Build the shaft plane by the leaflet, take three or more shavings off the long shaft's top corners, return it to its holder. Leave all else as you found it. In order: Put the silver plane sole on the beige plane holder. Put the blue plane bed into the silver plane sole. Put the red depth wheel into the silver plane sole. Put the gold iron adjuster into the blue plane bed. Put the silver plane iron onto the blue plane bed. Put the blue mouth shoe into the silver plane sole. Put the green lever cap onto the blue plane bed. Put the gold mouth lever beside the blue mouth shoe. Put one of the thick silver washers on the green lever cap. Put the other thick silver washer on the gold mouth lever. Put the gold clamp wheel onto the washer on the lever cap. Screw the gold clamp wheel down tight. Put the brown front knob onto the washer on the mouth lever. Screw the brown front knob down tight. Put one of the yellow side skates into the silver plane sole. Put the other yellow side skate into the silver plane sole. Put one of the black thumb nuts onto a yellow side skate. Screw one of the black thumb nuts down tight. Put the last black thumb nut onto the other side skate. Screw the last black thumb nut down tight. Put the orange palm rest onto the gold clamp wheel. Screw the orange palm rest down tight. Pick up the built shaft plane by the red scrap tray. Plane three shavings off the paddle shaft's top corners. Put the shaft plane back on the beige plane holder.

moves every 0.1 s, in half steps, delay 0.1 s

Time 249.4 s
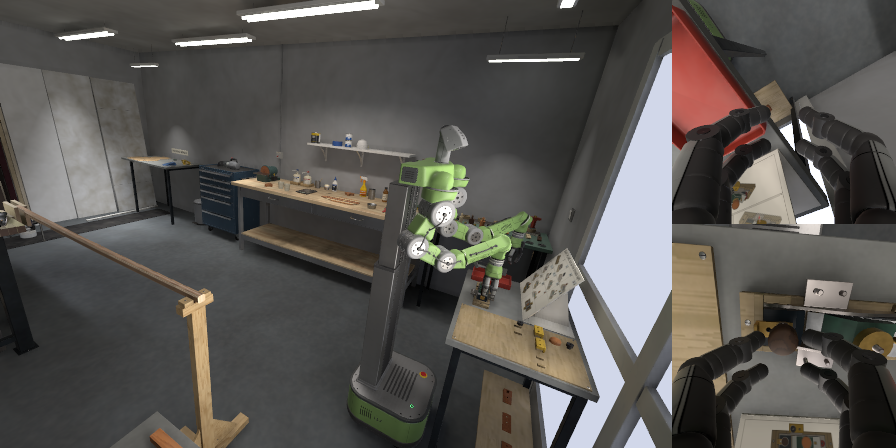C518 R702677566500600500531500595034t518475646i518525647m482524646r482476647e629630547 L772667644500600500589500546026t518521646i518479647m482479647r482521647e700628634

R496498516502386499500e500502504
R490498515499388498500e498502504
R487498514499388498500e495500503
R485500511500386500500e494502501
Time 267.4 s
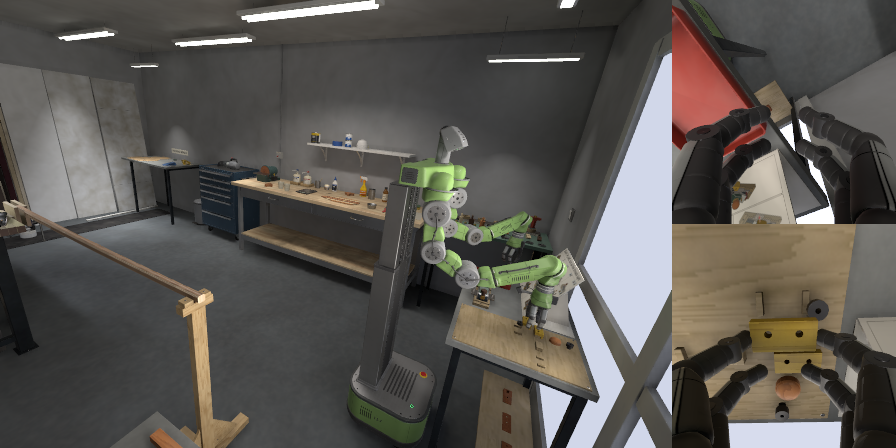C518 R721676511501600499550501587056t519464647i518536647m482526645r482474645e650638531 L772667644499600500589500546026t518521646i518479647m482479647r482521647e700629634

R492502606t500516497i500477495m500487497r500513497
R492500606t500517496i500476494m500487496r500513496
R492500606i500477495m500492498r500508498
R492502606t500513498i500482497m500502501r500498501
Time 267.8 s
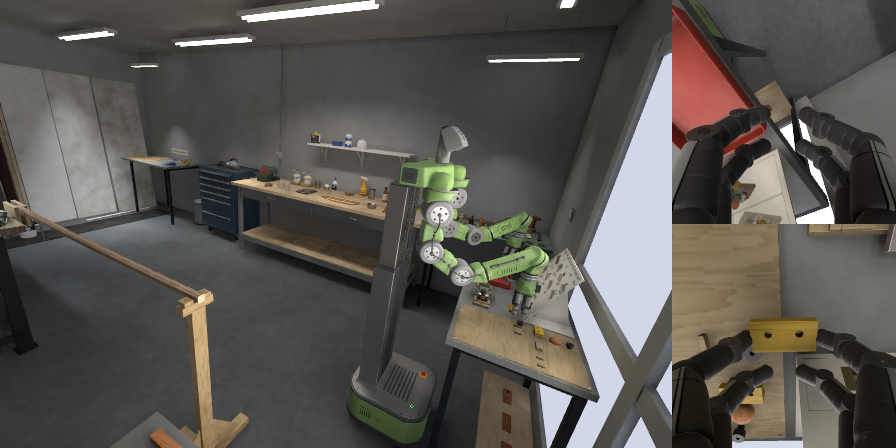C518 R720677534500600499550501587054t519465647i518536647m482517643r482483643e647641540 L772667644499600500589500546026t518521646i518479647m482479647r482521647e700629634

R491502604t499509499i500486498m500508503r500492503
R492502603t499507499i500488498m500510503r500490503
R494500594t500506499i500490499m500509502r500491502
R494498575t500505499i500492499m500508501r500492501
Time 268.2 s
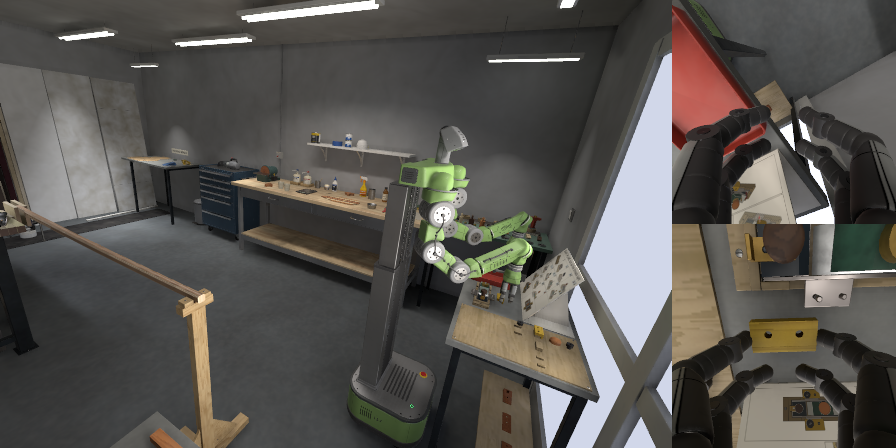C518 R718678558500600499550501587055t518465647i518536647m482520645r482479645e647642548 L772667644500600500589500546026t518521646i518479647m482479647r482521647e700629634

R495498547t500506499i500491499m500504501r500496501
R497498518t500510498i500486497m500497499r500503499
Rt500514497i500480495m500490497r500510497
Rt500517496i500476494m500486496r500514496
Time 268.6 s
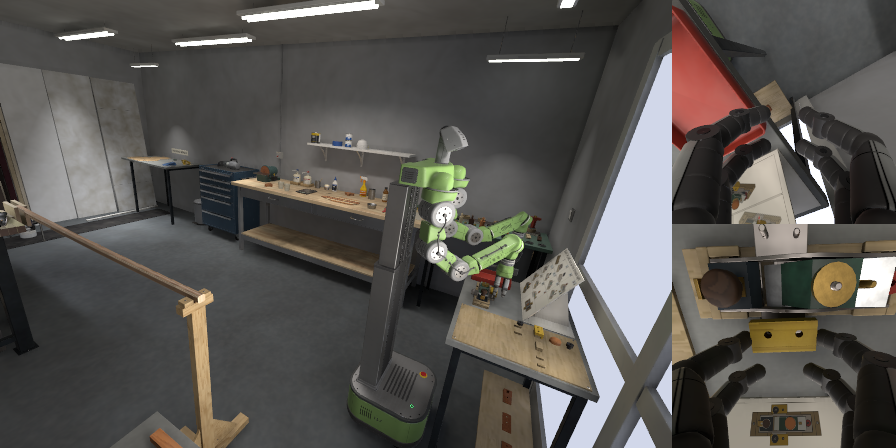C518 R718678569500600499550501587055t518465647i518536647m482526646r482473646e647642552 L772667644500600500589500546026t518521646i518479647m482479647r482521647e700629634

Ri500477495m500490497r500510497
Rt500514497i500480496m500498500r500502500
R497500499t500509499i500486498m500507503r500493503
R499506498t500507499i500489498m500511503r500489503
